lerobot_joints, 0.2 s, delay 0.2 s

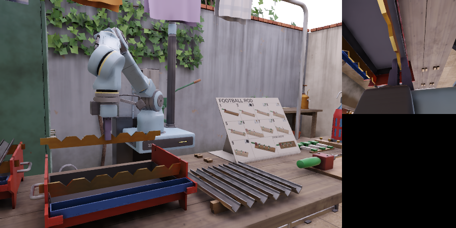R joints 53 50 37 76 -52 75 56, 570 -341 167, 0 0 -100, -100 -1 0, 5. Torso joints 526. Camera 1198 -473 295, -88 46 -10, 46 89 2
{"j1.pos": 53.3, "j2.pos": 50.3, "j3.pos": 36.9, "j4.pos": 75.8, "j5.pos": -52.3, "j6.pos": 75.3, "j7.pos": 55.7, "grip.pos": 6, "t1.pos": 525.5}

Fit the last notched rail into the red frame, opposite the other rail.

{"j1.pos": 53.6, "j2.pos": 51.3, "j3.pos": 36.7, "j4.pos": 76.8, "j5.pos": -52.0, "j6.pos": 72.8, "j7.pos": 56.5, "grip.pos": 0, "t1.pos": 525.6}
